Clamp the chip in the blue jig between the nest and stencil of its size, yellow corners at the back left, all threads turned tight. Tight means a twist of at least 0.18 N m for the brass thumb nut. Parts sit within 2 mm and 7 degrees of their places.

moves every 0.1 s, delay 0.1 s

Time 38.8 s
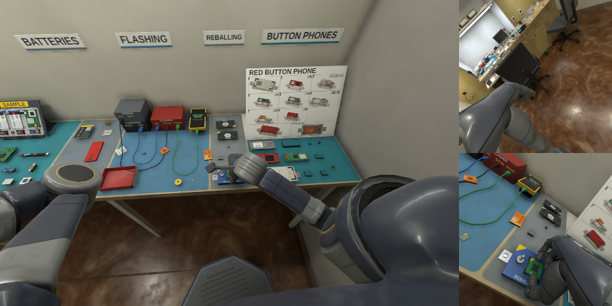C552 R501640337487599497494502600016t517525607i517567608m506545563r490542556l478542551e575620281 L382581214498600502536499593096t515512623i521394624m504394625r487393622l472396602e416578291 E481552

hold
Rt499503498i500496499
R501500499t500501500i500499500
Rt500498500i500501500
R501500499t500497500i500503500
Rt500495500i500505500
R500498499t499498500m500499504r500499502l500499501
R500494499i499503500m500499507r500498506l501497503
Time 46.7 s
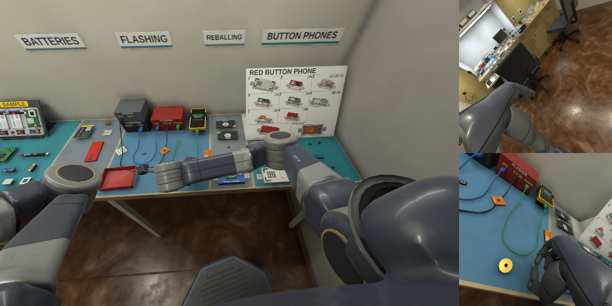C552 R464637332500600500517500599003t517534606i519559607m507545564r490542557l478541552e535588326 L382581214498600502536499593096t515512623i521394624m504394625r487393622l472396602e416578291 E481552

R515484500506498507500
R527482501510497509500e537496504
R538484502512496510500e550494502
R547488504509495506500e558491499
R552493506503494499500e560486495
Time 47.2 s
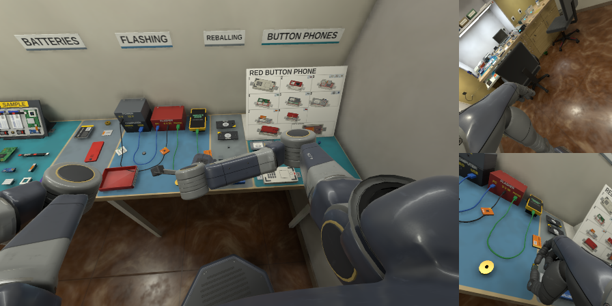C552 R477630334486598515512486598003t517534606i519559607m507545564r490542557l478541552e558586326 L382581214498600502536499593096t515512623i521394624m504394625r487393622l472396602e416578291 E481552

R552499507494494492500e557481492
R548505507487494487500e548480490
R533514506487496489500e530487492
R517519504490498493500
R507517501
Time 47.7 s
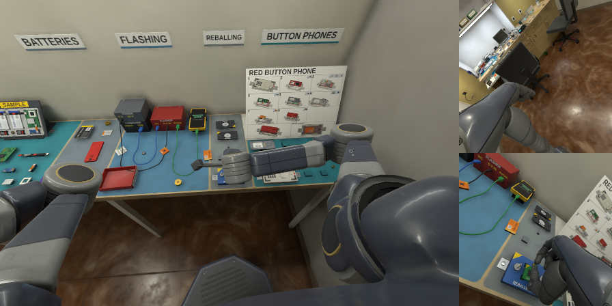C552 R500633337499600500501500600003t517534606i519559607m507545564r490542557l478541552e578579322 L382581214498600502536499593096t515512623i521394624m504394625r487393622l472396602e416578291 E481552

R502512500
R500506499500500500500
hold
R500500499
hold
hold
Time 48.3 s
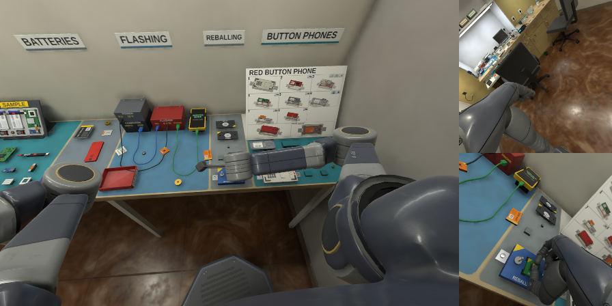C552 R502638337501600497501503600003t517534606i519559607m507545564r490542557l478541552e579580321 L382581214498600502536499593096t515512623i521394624m504394625r487393622l472396602e416578291 E481552

hold
hold
R500499499
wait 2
R500500499501500501500
R500501499502500502500
R500503499
R501504499
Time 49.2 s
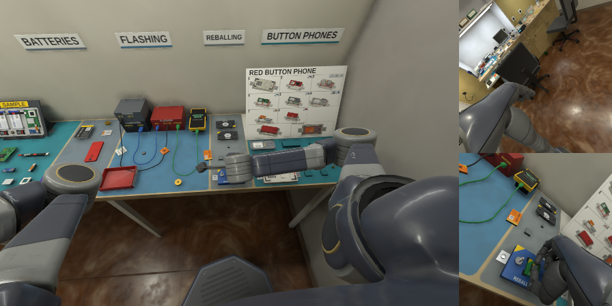C552 R501639337499600499501501600003t517534606i519559607m507545564r490542557l478541552e579581321 L382581214498600502536499593096t515512623i521394624m504394625r487393622l472396602e416578291 E481552

R501503499
R500502499
R500502499
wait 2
R501501499500500500500t500502499i500498500
Rt500500501i500499500
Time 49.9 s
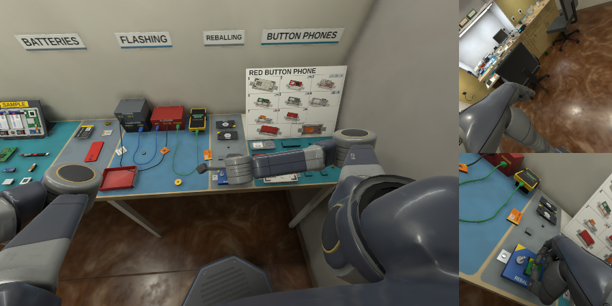C552 R501639337499600499501501600003t517534606i519559607m507545564r490542557l478541552e580581320 L382581214498600502536499593096t515512623i521394624m504394625r487393622l472396602e416578291 E481552

Rt500498500i500502500
Rt500496501i500503500
hold
Rt500498500
R500500499t500498500i500501500
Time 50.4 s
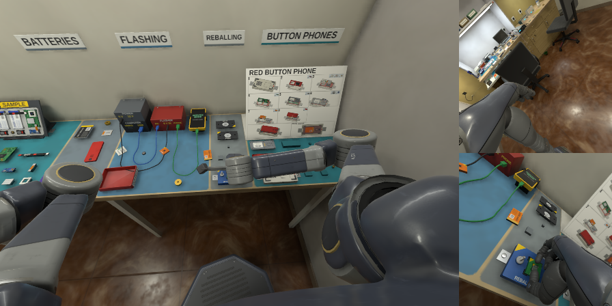C552 R501639337499600499501501600006t517531606i519561607m507545564r490542557l478541552e580581320 L382581214498600502536499593096t515512623i521394624m504394625r487393622l472396602e416578291 E481552

hold
Rt500498501
Rt500500501
Ri499501501
hold
R501497499
R501494499
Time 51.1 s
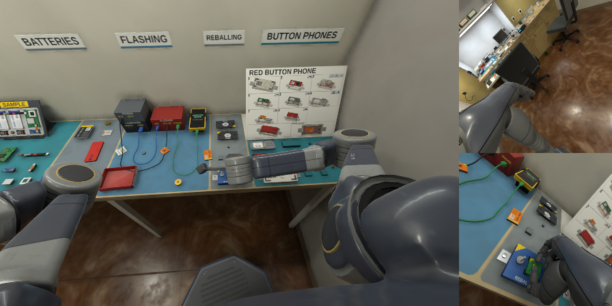C552 R501639337499600499501501600007t517531606i518562607m507545564r490542557l478541552e580581320 L382581214498600502536499593096t515512623i521394624m504394625r487393622l472396602e416578291 E481552

R500491500m500499503r500500502l500500502
R500488500i500501500m500499506r500500504l500500503
R500482500501500501500m500499507r500499503l501498505e501490504
R500475502503500502500m500500506r500500502l501498504
R500470514512499505500r500500502l500500502
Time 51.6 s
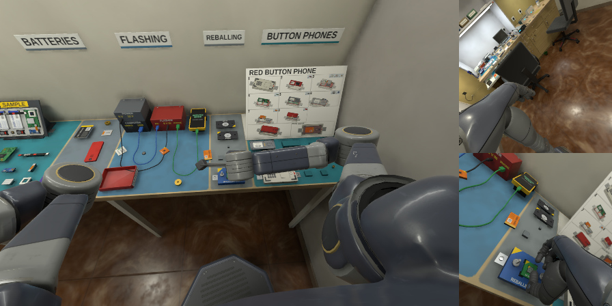C552 R501632338498600500501500600007t517531606i518563607m507543571r490541561l478540556e580577322 L382581214498600502536499593096t515512623i521394624m504394625r487393622l472396602e416578291 E481552

R499470527520499508500r500500502l500500502
R498478534522499509500m500500501r500500502e513492495
R498486535520498508500r500500502e511495494
R498490529514499505500r500500502l501500501e507499496
R499491520507500503500e503497499
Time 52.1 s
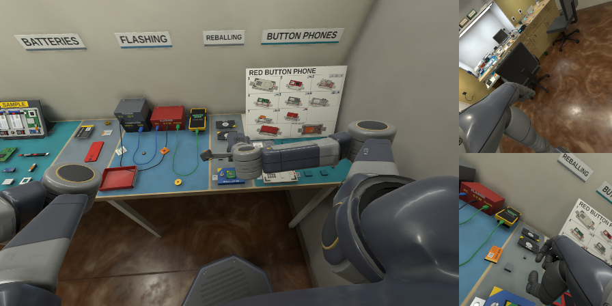C552 R500620355485593533501467594008t517530607i518563607m507543574r490541564l478540559e586574319 L382581214498600502536499593096t515512623i521394624m504394625r487393622l472396602e416578291 E481552

R499494510e502497500
Rr500499501
R500499499501500500500
hold
hold
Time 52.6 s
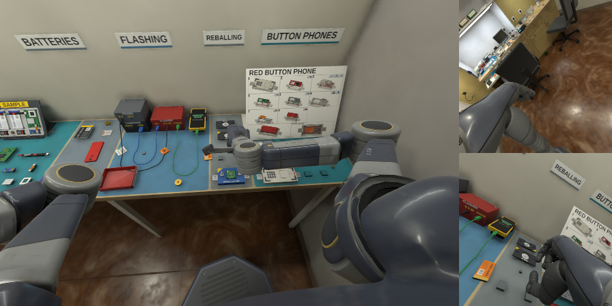C552 R499618359483591537501463593008t517530607i518563607m507543574r490540566l479540559e586573319 L382581214498600502536499593096t515512623i521394624m504394625r487393622l472396602e416578291 E481552

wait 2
R501500499t500499501i500501503m500500501
Rt501493509i499510511m499501510
Rt501480516i501525517m498515535
Rt499467515i502532513m499537546
Rt498469507i505529504m501557536
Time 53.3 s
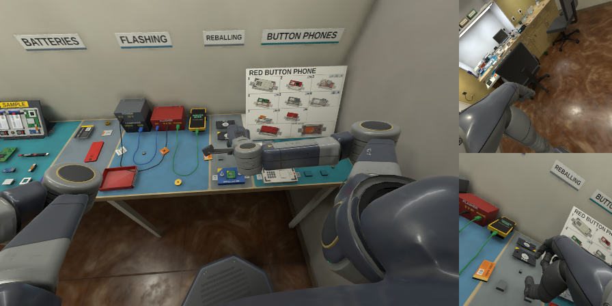C552 R499618359483591537501463593049t518510623i518590625m505558611r490540566l479540559e586573319 L382581214498600502536499593096t515512623i521394624m504394625r487393622l472396602e416578291 E481552

Rt498480500i506516499m502541516
Rt498490499m501525502
Rt499495499m500511499
hold
hold
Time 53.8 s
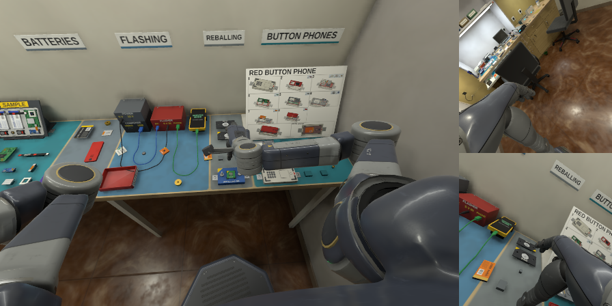C552 R499618359483591537501463593096t515488623i524606624m506606626r490540566l479540559e586573319 L382581214498600502536499593096t515512623i521394624m504394625r487393622l472396602e416578291 E481552

hold
R499497506506500503500t500508501i500492501m500492500
R498495514512499505500t500512501i500488501m500488500
R498495525517499505500t500514501i500487500m500488500e503508496
R497497537519499505500t500513500i500489500m500488500e498507499
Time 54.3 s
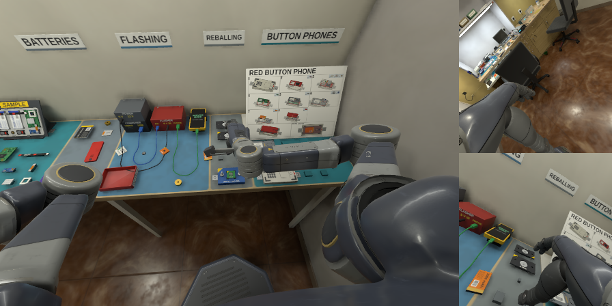C552 R499616366478583551503448586079t515499624i524593625m506595625r490540566l479540559e587576318 L382581214498600502536499593096t515512623i521394624m504394625r487393622l472396602e416578291 E481552

R495501547512498502500t500505500i500498500m500498500e494501504
R494504553502498497500t500518499i499492500m500492499r500500498l500500498e487490512
R495506554489499492500t500502500i500499500m500499500r500500501l500499500e482481517
R495508549477499489500t500514499i499492500m500491499r500500499l500500499e477482518
R495508542472499488500t500495500i501500500m500499500r500500501l500500501e471487518
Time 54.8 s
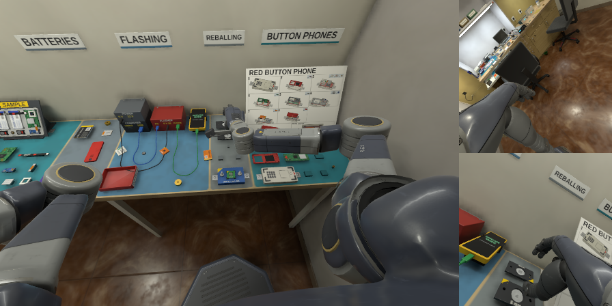C552 R497620394485588544496455589056t515514624i523585626m506586625r490540566l479539559e579571324 L382581214498600502536499593096t515512623i521394624m504394625r487393622l472396602e416578291 E481552

R494509536471499489500i500501500e463494518
R494513532474499491500e457501516
R494518530478499493500i500501500
R496518521485499495500
R498514510494499498500t500499500
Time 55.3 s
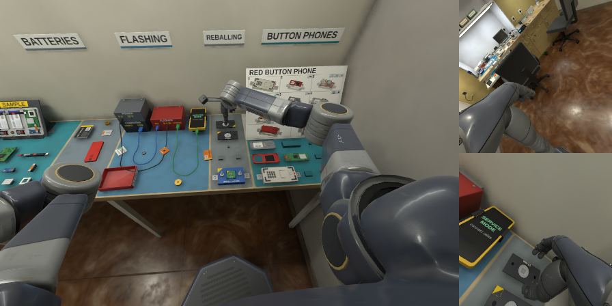C552 R495629410500600501491499600061t515509624i524585626m506585625r490540566l478539559e558569331 L382581214498600502536499593096t515512623i521394624m504394625r487393622l472396602e416578291 E481552

R500509503
R501502500500500500500
hold
hold
R500501499
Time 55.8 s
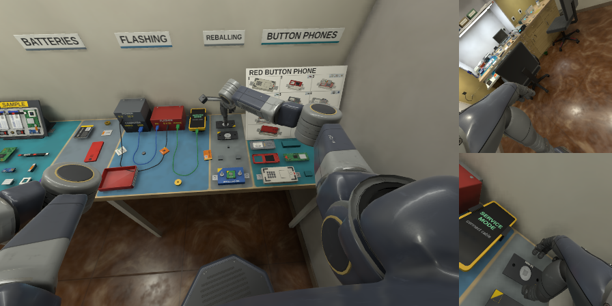C552 R495631411500600500491500600062t515509624i524585626m506585625r490540566l478539559e556570332 L382581214498600502536499593096t515512623i521394624m504394625r487393622l472396602e416578291 E481552

R500506498
R500511498501501500500
R500514499
R500514499
R501511499
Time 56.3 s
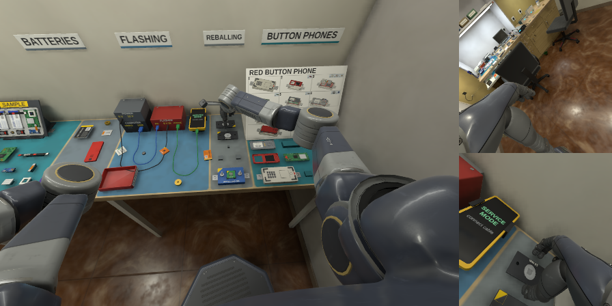C552 R494637411500600500491500600062t515509624i524585626m506585625r490540566l478539559e555574331 L382581214498600502536499593096t515512623i521394624m504394625r487393622l472396602e416578291 E481552

R501507499
hold
R500500498
hold
hold
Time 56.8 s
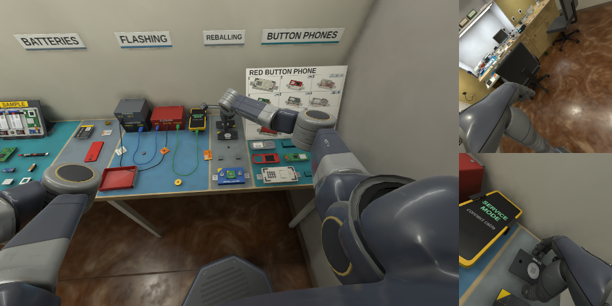C552 R494640411500600501491499600062t515509624i524585626m506585625r490540566l478539559e554575331 L382581214498600502536499593096t515512623i521394624m504394625r487393622l472396602e416578291 E481552

Rt500505500i500496500m500496500
Rt500506500m500495500
Ri500495500m500495500
Rt500504500i500495500m500495500
Rt500504500i500495500m500495500
Rt500504500i500495500m500495500
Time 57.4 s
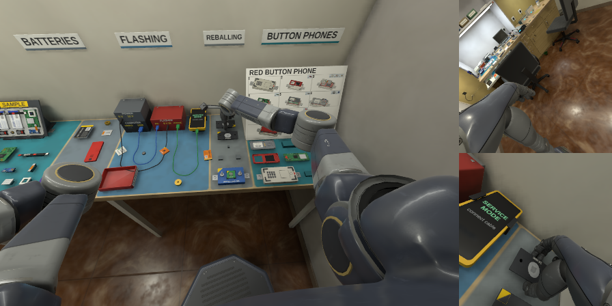C552 R494640411500600501491499600048t515515624i524578626m506578625r490540566l478539559e554575331 L382581214498600502536499593096t515512623i521394624m504394625r487393622l472396602e416578291 E481552

Rt500499500i500499500m501500500
Rt500508499i500497499m500497499r500500499l501500499
Rt501517498i499493499m500494499r500500497l501500497
Rt502523496i499490499m499490498
Rt502521496r500500497l501500497
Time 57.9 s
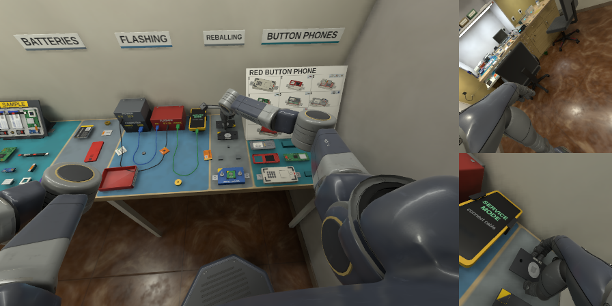C552 R494640411500600501491499600045t515517624i524577626m506577625r490540564l479539557e554575331 L382581214498600502536499593096t515512623i521394624m504394625r487393622l472396602e416578291 E481552

R501496499t501522496i499487498m500488497r500500497
R501492499l500500498
R501489499r500500497l500500498e501491502
R501489499e500492502
R501489499r500501497l500501498
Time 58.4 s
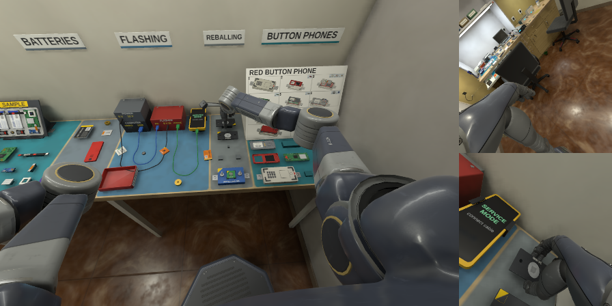C552 R495636411500600501491499600044t515517625i524576626m507576625r490540559l479539554e555572331 L382581214498600502536499593096t515512623i521394624m504394625r487393622l472396602e416578291 E481552

R500490499
R500491499
R500493499t502523495r500501499l500501499
hold
hold
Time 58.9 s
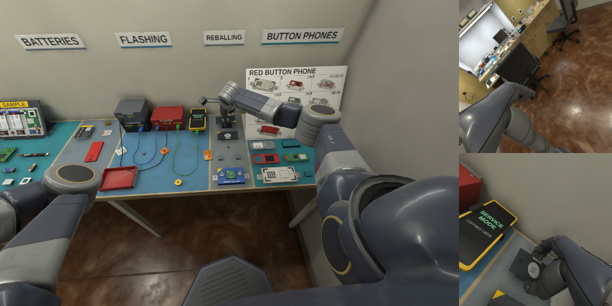C552 R494632411500600501491499600044t515517624i524576626m507576625r490541557l478542551e556571332 L382581214498600502536499593096t515512623i521394624m504394625r487393622l472396602e416578291 E481552

Rr500501499l500501499
hold
R501498498500499500500
R501491494502494501500r499501499
R502483488505488501500
R503481481508480501500
R504484474509472501500e542500487
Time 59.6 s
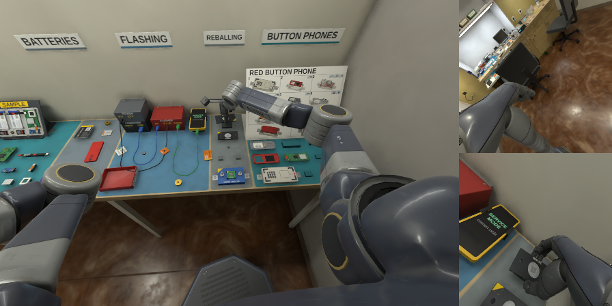C552 R495627406498600508473492596044t515517624i524576626m507576625r490543556l478542551e566571329 L382581214498600502536499593096t515512623i521394624m504394625r487393622l472396602e416578291 E481552

R505487470510468500500e543498484
R504490469510466499500
R503492469508465497500
R504493468507464495500
R504494469506464494500
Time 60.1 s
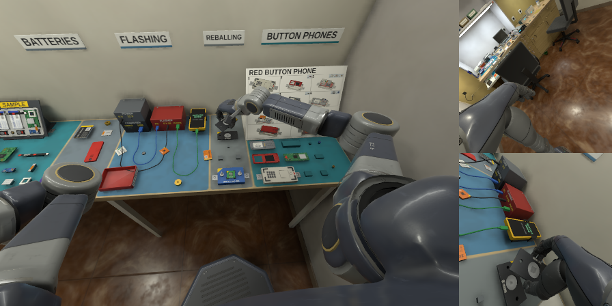C552 R497621390493597521421482558044t515517624i524576626m507576625r490543556l478542551e585570320 L382581214498600502536499593096t515512623i521394624m504394625r487393622l472396602e416578291 E481552

R503495469505464494500
R502496468503464493500
R502497468502464492500t503523495m499489497
R503498469502463492500e495502503
R503499469502463492500e493497506
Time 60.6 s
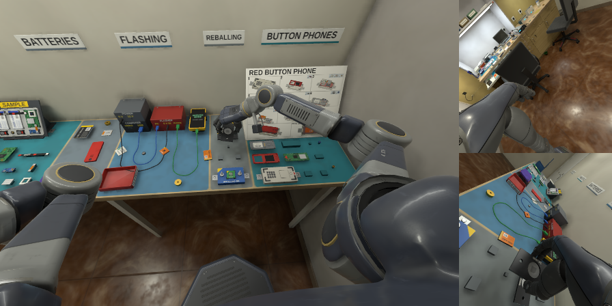C552 R498620374491597523401492493044t516517624i524576626m506576625r490543556l478542551e588573318 L382581214498600502536499593096t515512623i521394624m504394625r487393622l472396602e416578291 E481552

R503499469502464492500e491495508
R503499469501464492500e488494510
R503500469500464492500e485491512
R502502469499464491500
R502503470497464491500
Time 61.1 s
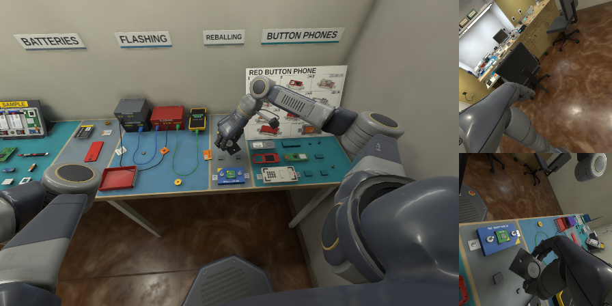C552 R500620357491598520427507432044t516517624i524576626m506576625r490543556l478542551e582569323 L382581214498600502536499593096t515512623i521394624m504394625r487393622l472396602e416578291 E481552

R503504470496464491500
R503505470495465492500e473494514
R502507471494465492500e472492513
R502511473493467493500e469498512
R502515476493471494500e473504508
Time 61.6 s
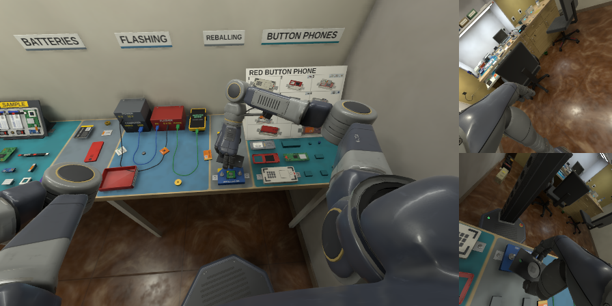C552 R501624341497600505487505401044t516517624i524576626m506576625r490543556l478542551e569567329 L382581214498600502536499593096t515512623i521394624m504394625r487393622l472396602e416578291 E481552

R502517484495481496500
R501516493498491498500
R501510497499497499500t501523495
hold
hold
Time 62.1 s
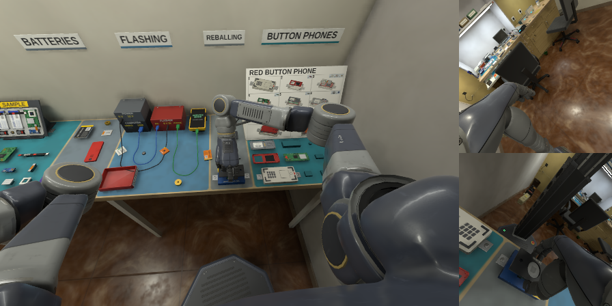C552 R502631336501600500506500400044t516517624i524576626m506576625r490543556l478542551e563570330 L382581214498600502536499593096t515512623i521394624m504394625r487393622l472396602e416578291 E481552

hold
R499500499
R499500499500499500500
R500502499
R501503500
R501504499
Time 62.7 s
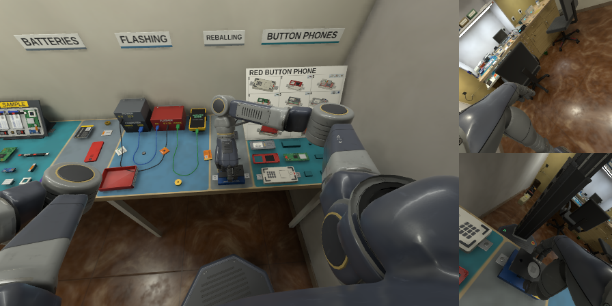C552 R501632336501600500507500400044t516517624i524576626m506576625r490543556l478542551e562570331 L382581214498600502536499593096t515512623i521394624m504394625r487393622l472396602e416578291 E481552

R501503499
hold
R500500499
Rt500522495
hold
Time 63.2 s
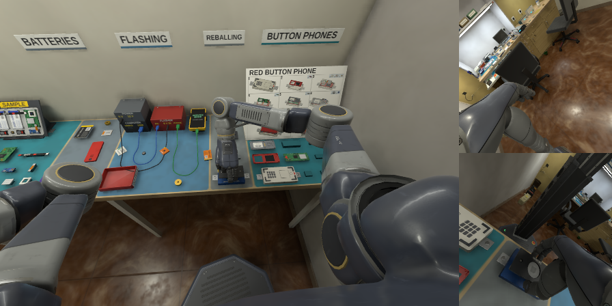C552 R501633336501600500507500400044t515517624i524576626m506576625r490543556l478542551e562571330 L382581214498600502536499593096t515512623i521394624m504394625r487393622l472396602e416578291 E481552

hold
R501502499
R501505499
R500506499
R500506499
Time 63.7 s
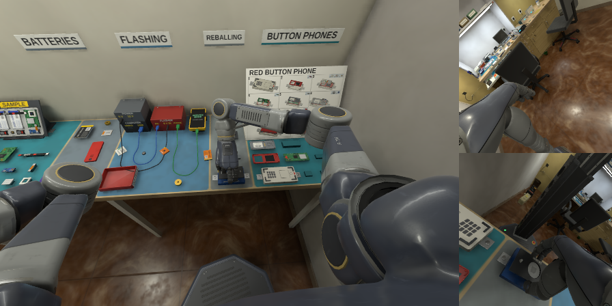C552 R501635336501600500507500400044t515517624i524576626m506576625r490543556l478542551e562572330 L382581214498600502536499593096t515512623i521394624m504394625r487393622l472396602e416578291 E481552

R501505499
R501503499
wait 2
Rt501512498i500494499m500495499
R500500500t500501500i500500501m500499500
Rt500499500i500502500m500501500
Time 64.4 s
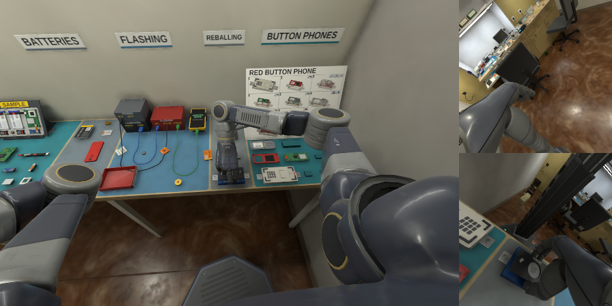C552 R501636337501600500507500400046t515515624i524576626m506577625r490543556l478542551e562573330 L382581214498600502536499593096t515512623i521394624m504394625r487393622l472396602e416578291 E481552

Rt500498500i500503500m500503500
Rt500497500i500504500m500504500
R501499499t500496500i500505500m500505500r500499502l500499501
R501495498t500498500r501497503l501498505
R500488498501500500500m500501500r500498506l500499503e503491501
R499479498503501502500i500500499r500499504l501499505e505487502
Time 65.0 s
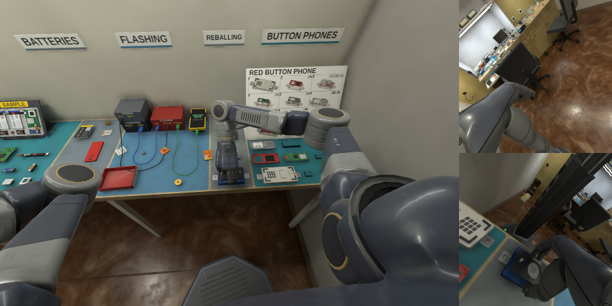C552 R501635336501600500507500400056t515511624i524582626m506583625r490540558l478540554e562571330 L382581214498600502536499593096t515512623i521394624m504394625r487393622l472396602e416578291 E481552

R497474498507503504500i500499500l500500503e514486499
R492477496515506511500r500500502e526490494
R486482493522510517500r500500502l500500502e536497488
R482487491522512522500r500500502e539505483
R477491491519514525500r500500502e533514481
